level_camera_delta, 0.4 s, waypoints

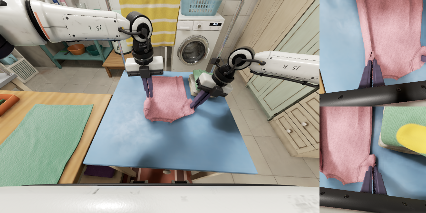R 166 412 325, -33 94 2, 94 33 -4, 4. L -47 356 350, 4 100 0, 100 -4 4, 4. Base. Head 0 52. Camera 1229, 0 79 61, 100 0 0

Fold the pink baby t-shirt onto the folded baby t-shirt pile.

R500500500500500501496 L530511499500504498503 B500500500
